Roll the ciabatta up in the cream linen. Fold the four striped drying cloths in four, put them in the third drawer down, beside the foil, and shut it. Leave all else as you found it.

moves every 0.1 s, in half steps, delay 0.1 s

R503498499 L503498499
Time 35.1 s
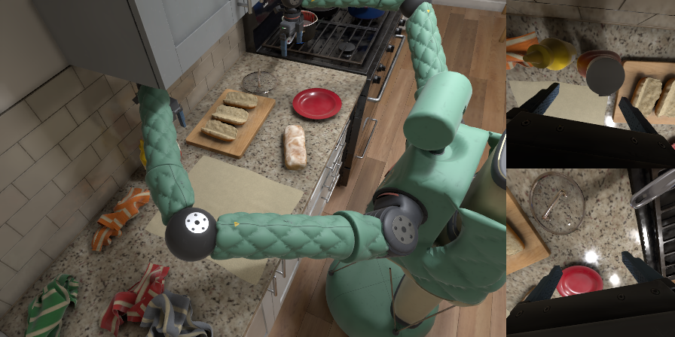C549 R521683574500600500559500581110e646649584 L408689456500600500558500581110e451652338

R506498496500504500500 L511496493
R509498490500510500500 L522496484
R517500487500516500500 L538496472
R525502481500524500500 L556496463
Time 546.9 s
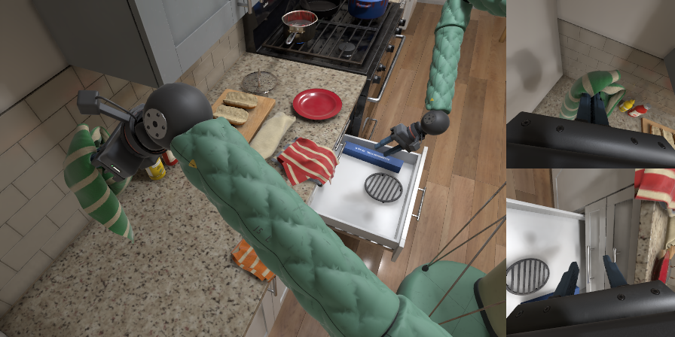C549 R596736468431572510429431512046e672628559 L421592343418553520523500597004e557610256

R436452431502494507500e423528479
R437454429500494506500e421526477
R441458429500494506500
R442462427502494507500
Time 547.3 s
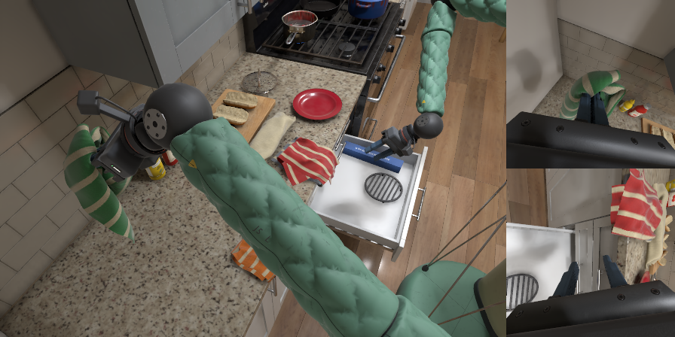C549 R582726453428569507432427508046e656634555 L421592343418553520523500597004e557610256

R446468426502494507500
R448472427500496506500e414530460
R454478428499498508500e415530456
R457482430501498511500e420536449
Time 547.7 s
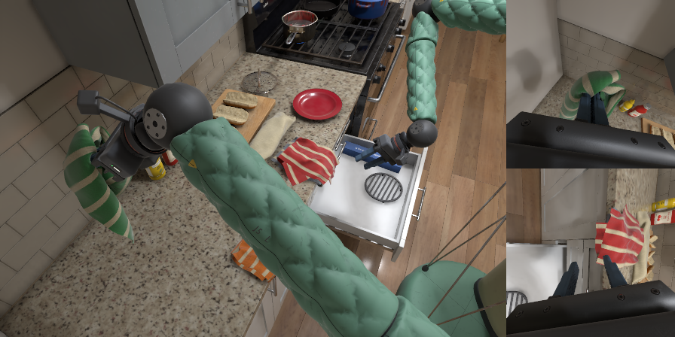C549 R569721438424565505435424505046e639641547 L421592343418553520523500597004e557610256

R457484430503500511500e424540448
R457484425503502511500e420542441
R459484426500504513500e423540438
R459484426500504513500e425538434
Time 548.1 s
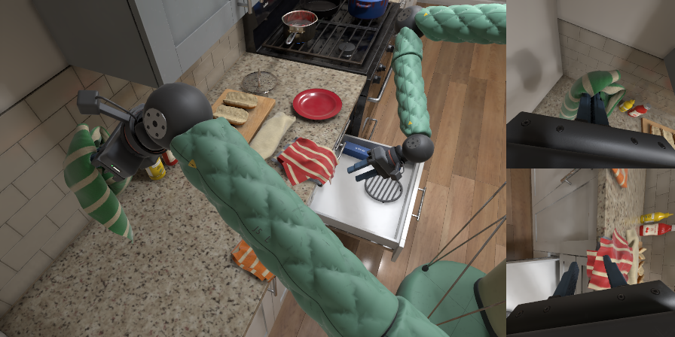C549 R559717422419559507441419505046e623650535 L421592343418553520523500597004e557610256

R459486426503504511500e428538431
R457488423503504511500e430536425
R458488421502502513500e434534424
R457488423502502513500e438532424
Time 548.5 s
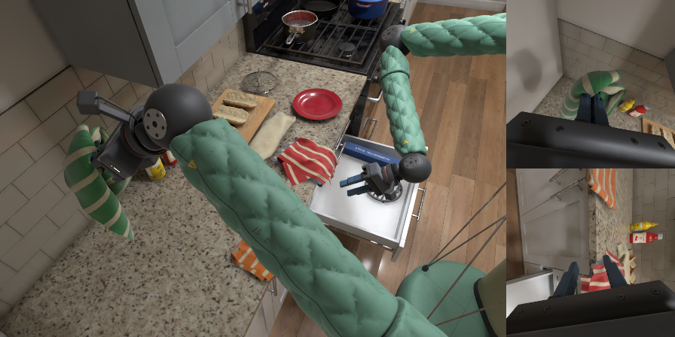C549 R549715406415551510449414505046e608658519 L421592343418553520523499597004e557610256

R457490423500504513500e443530423
R457490423500504513500e446526420
R457490425502502513500e450524421
R458492428502502513500e454522422
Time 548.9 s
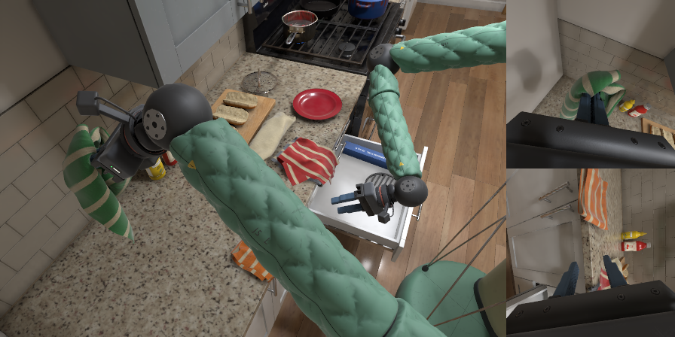C549 R539713389410543512458410506046e596664502 L421592343418553520523499597004e557610256

R457496430502506513500e457524417
R455500431502510513500e459524411
R454508435502510513500e466526409
R453516437503510516500e470528409
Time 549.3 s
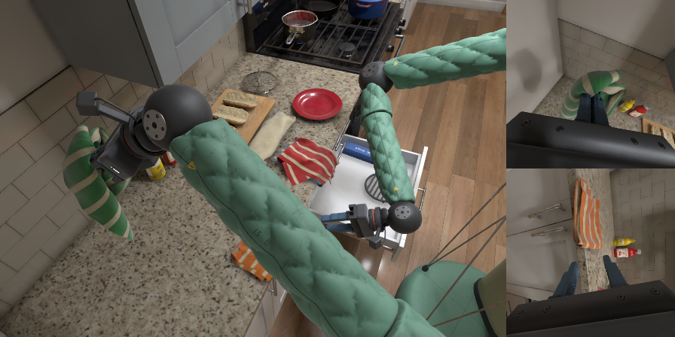C549 R528714373408533518467406506046e588669484 L421592342418553520523499597004e557610256

R456520442504510514500e476528410
R460522447503510511500e481526416
R469518459501508511500e487520431
R481512475499506508500
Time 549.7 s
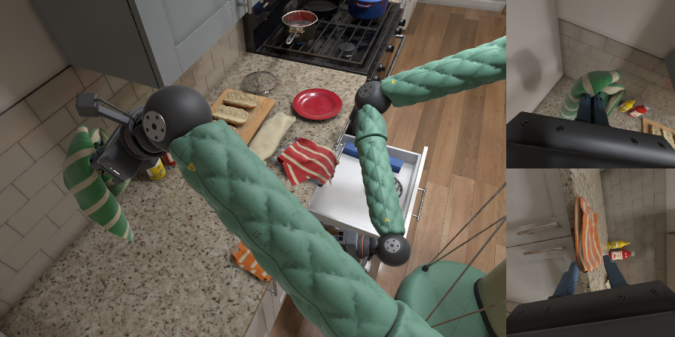C549 R518719361406524526477403506046e583675466 L421592342418553520523499597004e557610256

R491504489
hold
hold
hold
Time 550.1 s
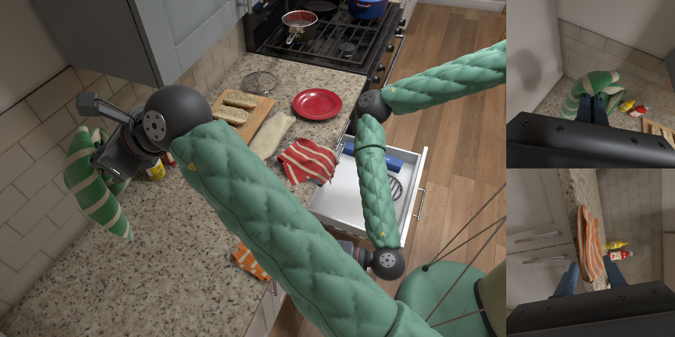C549 R516720358406521528480402506046e583676464 L421592342418553520523499597004e557610256

hold
hold
hold
R503496503
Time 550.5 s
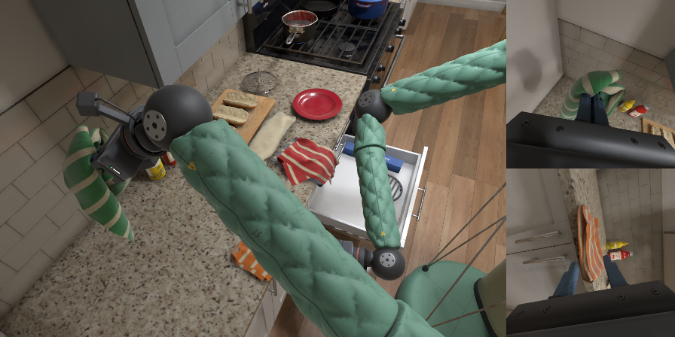C549 R516720358406521528480402506046e583676464 L421592342418553520523499597004e557610256

R503496505
hold
hold
hold
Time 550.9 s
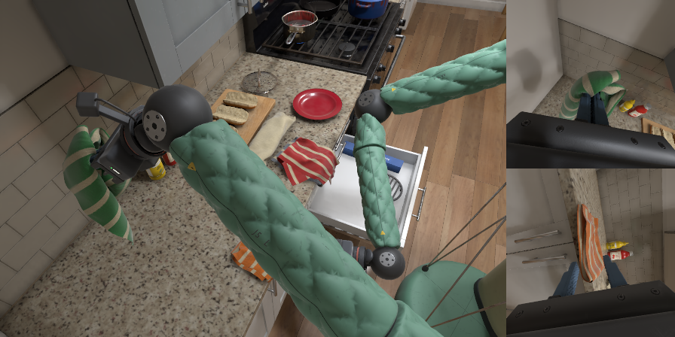C549 R516720359406521528480402506046e583675464 L421592342418553520523499597004e557610256

hold
hold
R496510499503504505514
R489522501504510508500
R480530504506518513500
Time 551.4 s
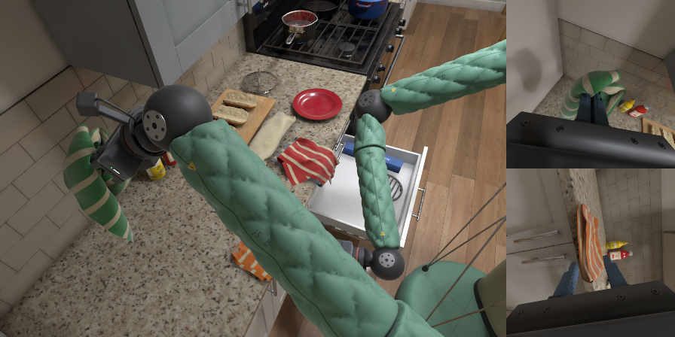C549 R515722358406519530482402506047e583677461 L421592342418553520523499597004e557610256

R470530507507522517500
R467518512507520517500
R466500521505514512500e493500468
R472490521502508507500
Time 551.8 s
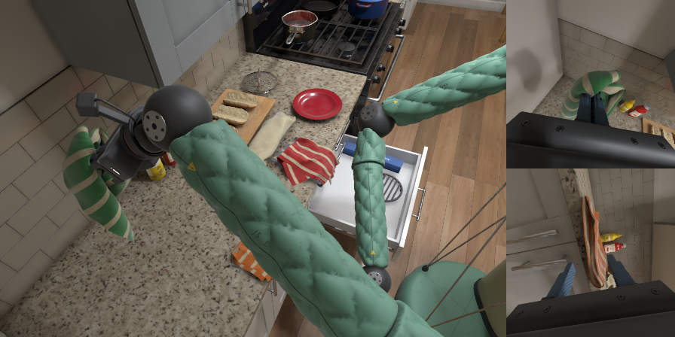C549 R508727360411507544494400502060e583680452 L420592342418553520523499597004e557610256

R481486515
R489488509
hold
hold
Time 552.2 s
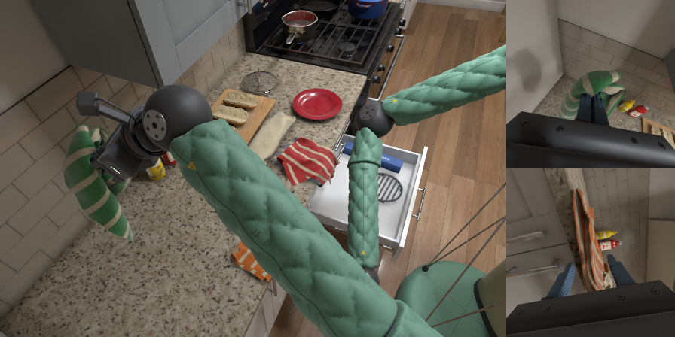C549 R504726363411505546495400502060e582679452 L421592343418553520523499597004e557610256

hold
hold
hold
hold
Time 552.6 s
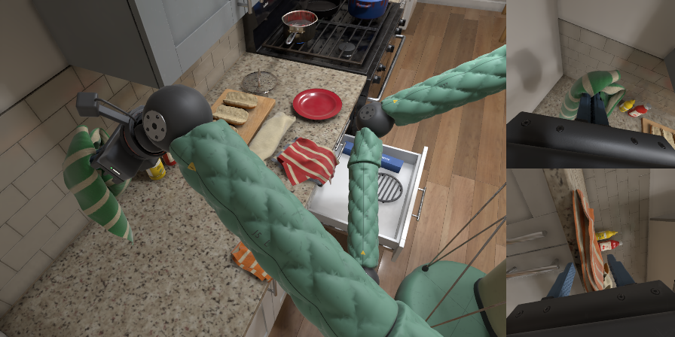C549 R504726363411505546495400502060e582679452 L421592342418553520523499597004e557610256

hold
hold
hold
hold
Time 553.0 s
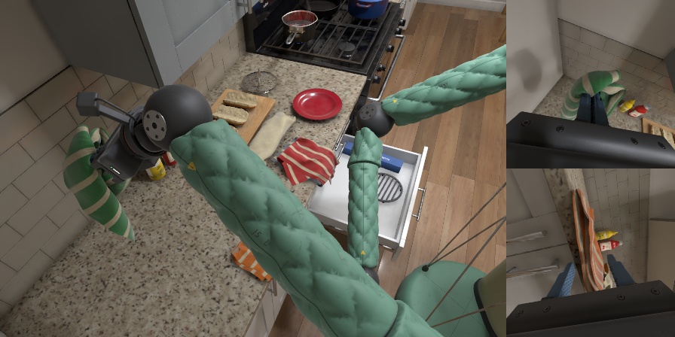C549 R504726363411505546495400502060e582679452 L421592342418553520523499597004e557610256

hold
hold
hold
R501496503
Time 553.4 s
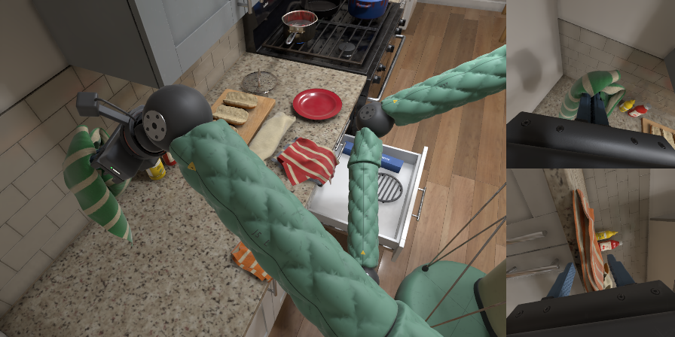C549 R504726363411505546495400502060e582679452 L421592342418553520523499597004e557610256

R499496504
R496496505
R496496505
R496496505
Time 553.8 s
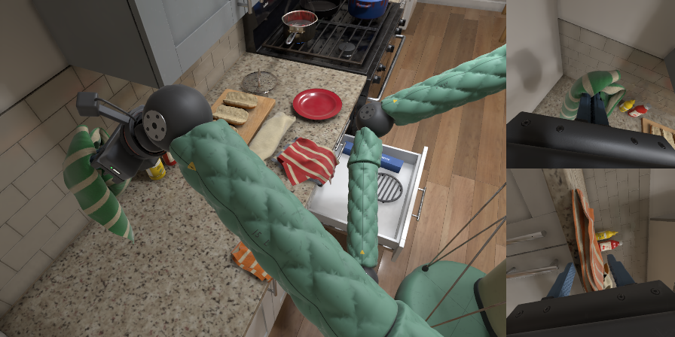C549 R503726363411505546495400502060e582679453 L421592342418553520523499597004e557610256

R496496505
R496494507
R496494507
R496496505
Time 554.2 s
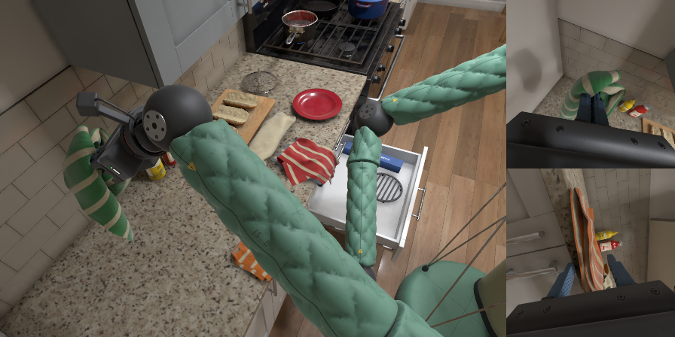C549 R501725364411505546495400502060e582678453 L421592342418553520523499597004e557610256

R496496505
R494496504
R494496504
R496496505498498499500
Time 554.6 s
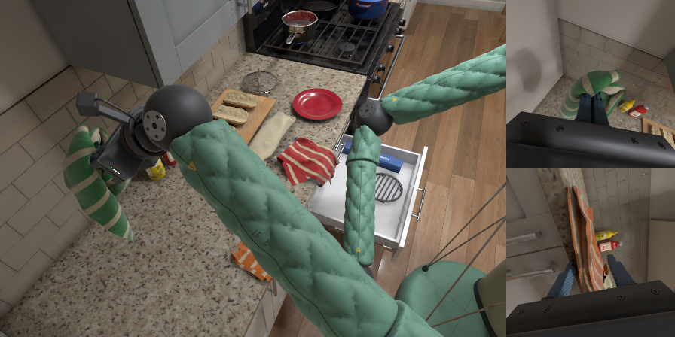C549 R500725365411505546495400502060e582678453 L421592342418553520523499597004e557610256

R503496503500500500500
hold
hold
hold
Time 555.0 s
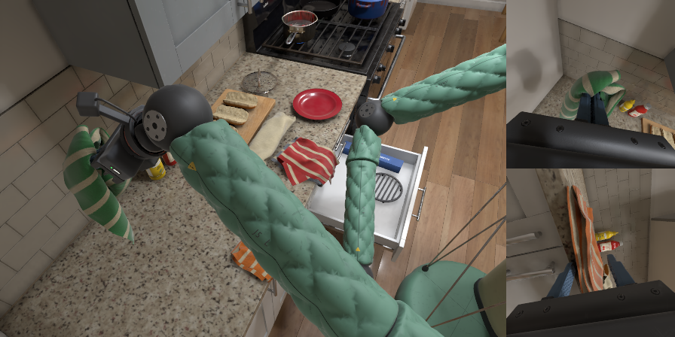C549 R500725365411505546495400502060e582678454 L421592342418553520523499597004e557610256

hold
hold
hold
hold
hold
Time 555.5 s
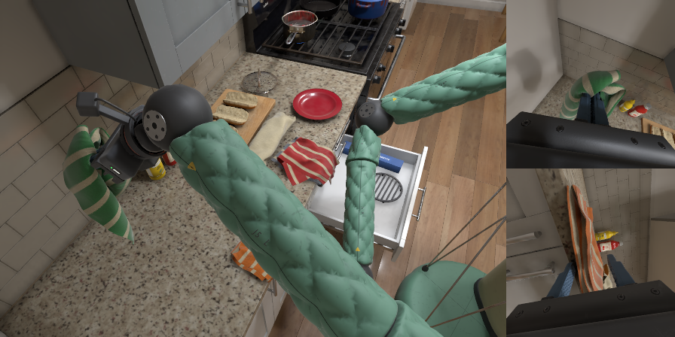C549 R500725365411505546495400502060e582678454 L421592342418553520523499597004e557610256

R504494499498498499491
hold
R504494499500500500500
R504496501500500500491
R504496501
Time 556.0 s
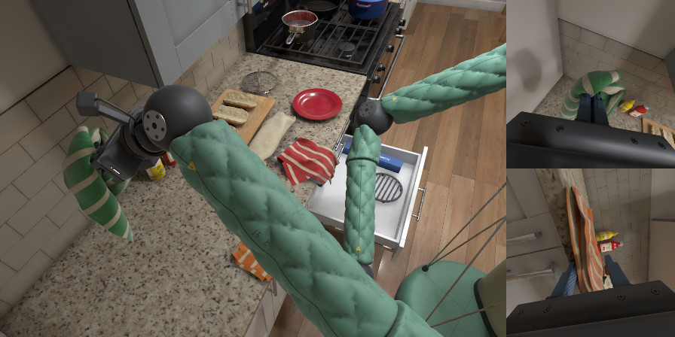C549 R501725364411506545495400502043e582678454 L421592342418553520523499597004e557610256

R503496503499500502491
hold
R502498501500500500491
hold
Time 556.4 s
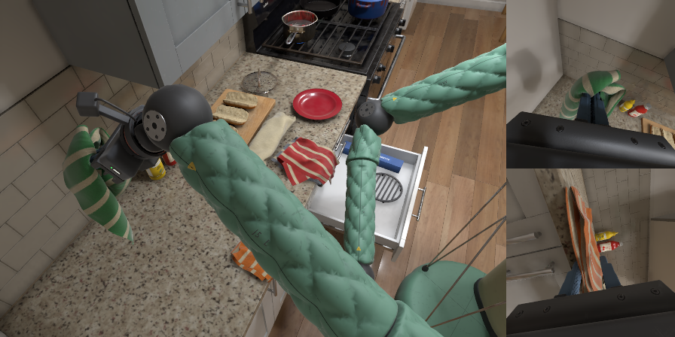C549 R501725365411505545495400503026e582678454 L421592342418553520523499597004e557610256

R502496501500500500491
hold
R503496503500500500493
hold
